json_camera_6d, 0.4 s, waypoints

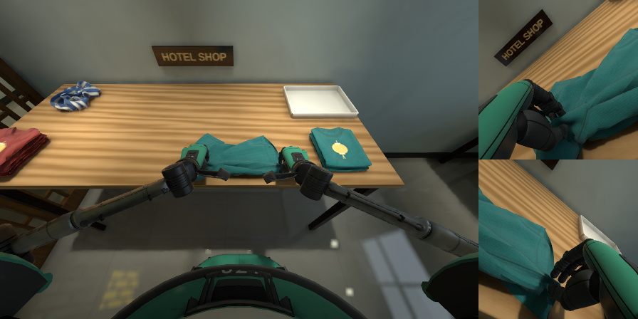R 159 20 584, -1 34 94, 0 -94 34, 8, tips 15 37 124, 21 59 125, 4 60 125, -13 60 122, -28 60 109. L -124 12 581, 0 33 94, 1 94 -33, 9, tips 16 -36 124, 21 -59 125, 4 -60 125, -13 -60 122, -28 -60 110. Base. Head 0 48. Camera 1323, 0 -60 -80
{"right": {"position": [0.159, 0.020, 0.584], "rotation": [-1.000, -0.001, -0.007, -0.001, -0.942, 0.337], "gripper": 0.008, "thumb": [0.015, 0.037, 0.124], "index": [0.021, 0.059, 0.125], "middle": [0.004, 0.060, 0.125], "ring": [-0.013, 0.060, 0.122], "little": [-0.028, 0.060, 0.109]}, "left": {"position": [-0.124, 0.012, 0.581], "rotation": [1.000, -0.005, 0.003, 0.006, 0.943, -0.334], "gripper": 0.009, "thumb": [0.016, -0.036, 0.124], "index": [0.021, -0.059, 0.125], "middle": [0.004, -0.060, 0.125], "ring": [-0.013, -0.060, 0.122], "little": [-0.028, -0.060, 0.110]}, "base": [0.000, 0.000, 0.000], "head": [0.001, 0.839]}

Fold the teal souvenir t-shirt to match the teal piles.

{"right": {"position": [0.161, 0.019, 0.582], "rotation": [-1.000, -0.001, -0.006, -0.001, -0.934, 0.357], "gripper": 0.023, "thumb": [0.015, 0.028, 0.125], "index": [0.021, 0.064, 0.125], "middle": [0.004, 0.064, 0.125], "ring": [-0.013, 0.065, 0.122], "little": [-0.028, 0.067, 0.109]}, "left": {"position": [-0.125, 0.012, 0.578], "rotation": [1.000, -0.005, 0.003, 0.006, 0.938, -0.346], "gripper": 0.024, "thumb": [0.015, -0.028, 0.124], "index": [0.021, -0.066, 0.125], "middle": [0.004, -0.066, 0.125], "ring": [-0.013, -0.066, 0.122], "little": [-0.028, -0.069, 0.110]}, "base": [0.000, 0.000, 0.000], "head": [0.000, 0.838]}
